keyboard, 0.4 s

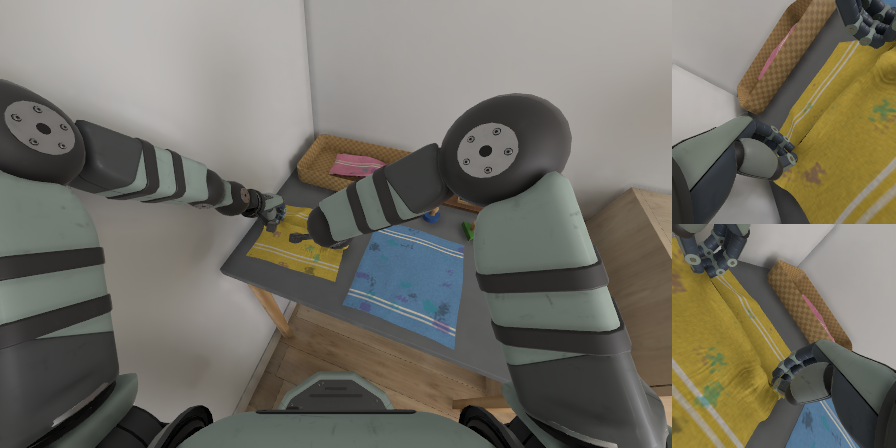R 2 520 359, -2 100 2, 18 -1 98, 0, tips 13 39 101, 18 48 104, 4 48 104, -10 46 102. L -163 519 421, -2 100 1, -40 0 -92, 0, tips 14 -38 102, 18 -51 105, 4 -50 105, -10 -46 102. Base. Head 0 52. Camera 556, 0 79 62, 100 0 0

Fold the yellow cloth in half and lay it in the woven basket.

R> a1 r23 thumb -1 -4 4 index 0 2 3 middle 0 -3 1 ring 0 -5 0 L> r23 index 0 1 0 middle 0 2 0
